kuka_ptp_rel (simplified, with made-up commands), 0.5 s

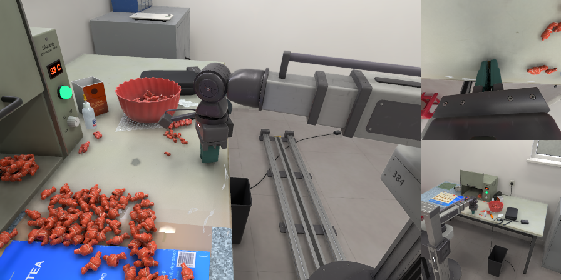R joints 14 43 70 0 -90 152, 548 -120 775, 0 0 -100, 25 -97 0, 5. Torso joints 488. Camera 547 382 1148, 0 -84 -55, -100 -3 5

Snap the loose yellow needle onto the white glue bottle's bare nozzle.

GRIP(4.3)
SET_torso({t1 46.2})
